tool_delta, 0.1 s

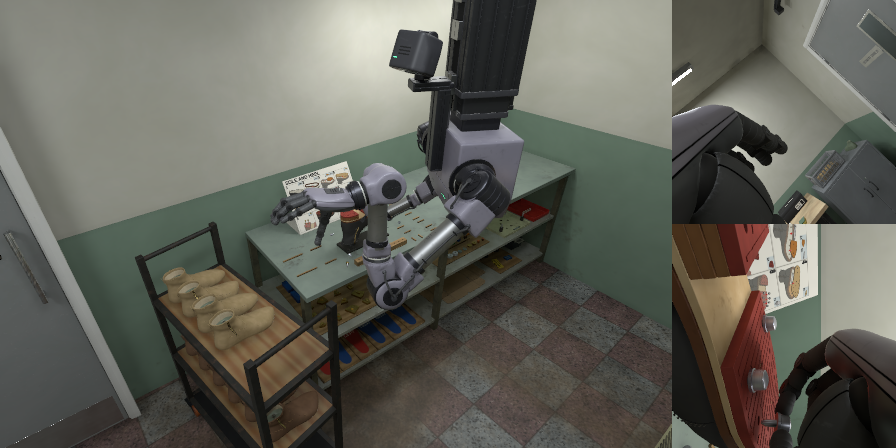R 179 1029 1762, 60 64 48, -45 -22 86, 4, tips 16 31 109, 22 56 110, 5 44 68, -12 41 60, -27 39 54. L -103 499 767, -61 75 -25, 76 64 7, 96, tips 15 12 123, 26 -105 124, 5 -106 125, -16 -106 122, -40 -102 103. Base. Camera 1232, -2 54 84, 100 3 0

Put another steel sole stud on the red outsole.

R501500501500500500496t501503499i500497498m500500499r500500500l500500500 L500500500
